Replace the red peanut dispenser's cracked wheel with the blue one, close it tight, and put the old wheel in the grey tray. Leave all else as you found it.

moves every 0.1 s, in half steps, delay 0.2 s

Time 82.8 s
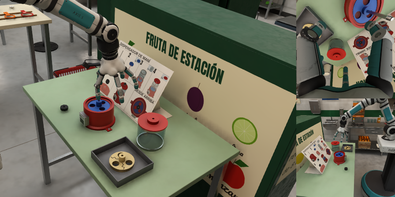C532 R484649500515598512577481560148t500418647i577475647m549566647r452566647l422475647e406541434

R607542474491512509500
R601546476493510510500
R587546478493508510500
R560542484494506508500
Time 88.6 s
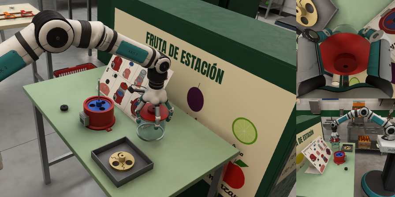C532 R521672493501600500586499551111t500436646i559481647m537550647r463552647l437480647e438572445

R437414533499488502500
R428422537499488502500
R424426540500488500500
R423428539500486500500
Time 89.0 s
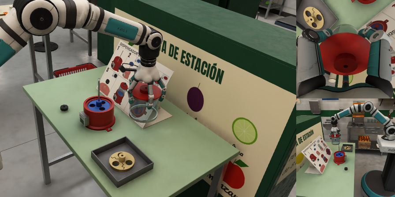C532 R510652499500600500583500556111t500436646i559481647m537551647r463552647l437480647e428560444

R421430538499484502500
R421430538499484502500
R423430539500484500500
R423430539502484501500
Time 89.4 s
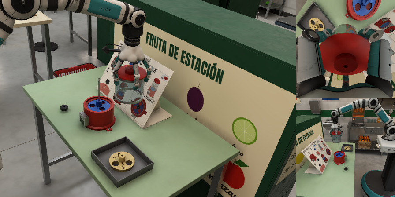C532 R493637508501600500576500565111t500436646i559481647m537551647r463552647l437480647e417550443

R425436538502486501500
R432454533499486502500
R440478530499488502500
R451510526502490501500
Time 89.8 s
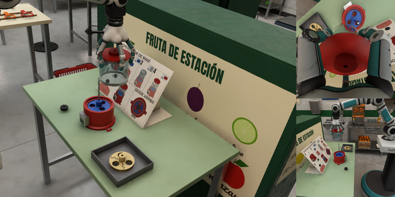C532 R476623516501600500568499573111t500436646i559481647m537551647r463552647l437480647e407544442

R459542518502490501500i458514489m473463488l543516490
R468572512500492500500
R476592509500496500500
R485596504500498500500
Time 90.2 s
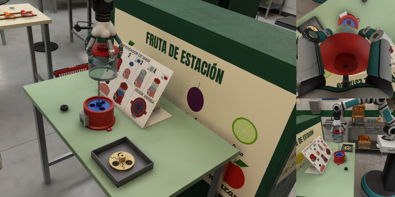C532 R465626522501600500562500578111t500436646i559481647m537551647r463552647l437480647e402543443

R493584501
R496558498
R496534498
R499518497
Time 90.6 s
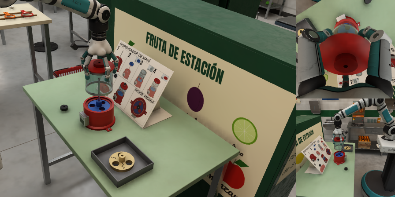C532 R461646524501600500560500580111t500436646i559481647m537551647r463553647l437480647e404546448

R499514497
hold
R499500497
hold
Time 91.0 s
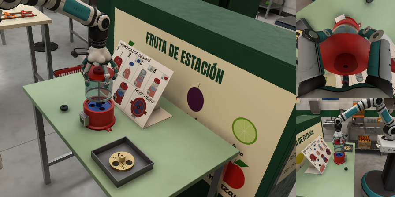C532 R461652524501600500560500580111t500436646i559481647m537551647r463553647l437480647e405548449

hold
R497506497
R497514497
R497518497i458515489r525461489l543516490
R499516497
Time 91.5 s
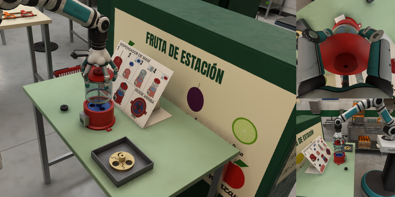C532 R461654524501600500560500580111t500436646i559481647m537551647r463553647l437480647e405548450

R499514497
R499512497
R499506497
hold
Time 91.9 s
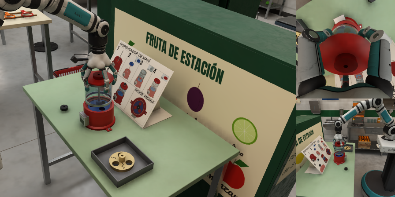C532 R461659524501600500560500580111t500436646i559481647m536551647r463552647l437480647e406549451

hold
hold
R501506498
R500514500500498500500
R500516500
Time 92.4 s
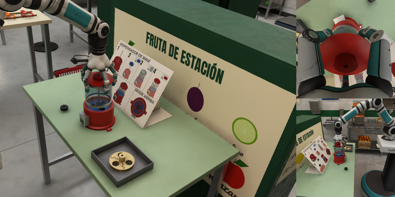C532 R461660524501600500560500580111t500436646i559481647m536551647r463552647l437480647e406549451

R500512500
R501510498
R499510497
R499512497m473463488l543517490
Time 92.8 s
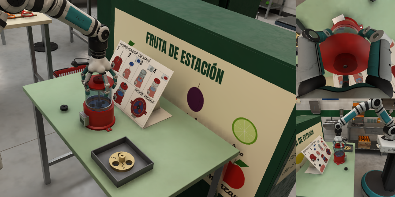C532 R461664525501600500560500580111t500436646i559481647m536551647r463552647l437480647e407551453

R499510497
R499504497
hold
hold
